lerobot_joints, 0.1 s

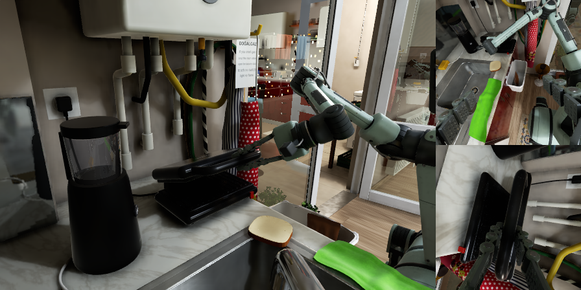R joints -41 135 49 107 -116 103 33, 591 -413 161, 37 -78 -50, 1 -53 85, 21. L joints 122 39 -44 108 -58 89 28, 321 16 407, 31 -72 -62, -92 -38 -1, 116. Torso joints 294. Camera 1073 37 418, -63 -71 -31, -75 66 1
{"right_j1.pos": -41.3, "right_j2.pos": 134.6, "right_j3.pos": 48.7, "right_j4.pos": 107.1, "right_j5.pos": -115.5, "right_j6.pos": 102.6, "right_j7.pos": 33.3, "right_grip.pos": 18, "left_j1.pos": 122.4, "left_j2.pos": 38.5, "left_j3.pos": -43.6, "left_j4.pos": 107.5, "left_j5.pos": -58.3, "left_j6.pos": 89.0, "left_j7.pos": 27.7, "left_grip.pos": 100, "t1.pos": 293.6}

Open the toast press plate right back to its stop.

{"right_j1.pos": -36.6, "right_j2.pos": 133.4, "right_j3.pos": 46.8, "right_j4.pos": 104.9, "right_j5.pos": -118.6, "right_j6.pos": 102.9, "right_j7.pos": 25.9, "right_grip.pos": 15, "left_j1.pos": 122.5, "left_j2.pos": 38.4, "left_j3.pos": -43.6, "left_j4.pos": 107.5, "left_j5.pos": -58.4, "left_j6.pos": 89.0, "left_j7.pos": 27.7, "left_grip.pos": 100, "t1.pos": 293.6}
